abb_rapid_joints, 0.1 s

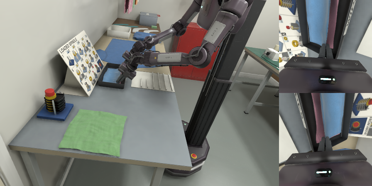R joints 20 16 -46 69 -2 -48 -40, 588 -106 38, 55 0 -84, 84 0 55, 2. L joints 19 16 -43 69 -3 -48 -42, 587 114 38, 55 -1 -84, -84 0 -55, 2. Torso joints 900. Base. Camera 489 1097 606, -4 -84 -55, -99 -3 12
T_ROB_R: MoveAbsJ [20.3,15.8,-45.8,68.7,-1.8,-48.3,-40.5], vmax, fine, tool0;
T_ROB_R: g_MoveTo 2.4;
T_ROB_L: MoveAbsJ [19.1,16.1,-43.4,69.3,-2.8,-47.6,-42.4], vmax, fine, tool0;
T_ROB_L: g_MoveTo 2.1;
Set_torso [900.1];
Set_base [0.0,0.0,0.0];

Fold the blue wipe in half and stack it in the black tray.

T_ROB_R: MoveAbsJ [19.8,16.0,-46.3,68.8,-1.2,-48.0,-40.4], vmax, fine, tool0;
T_ROB_R: g_MoveTo 5.4;
T_ROB_L: MoveAbsJ [18.1,15.6,-42.7,69.2,-1.5,-47.3,-44.2], vmax, fine, tool0;
T_ROB_L: g_MoveTo 0.0;
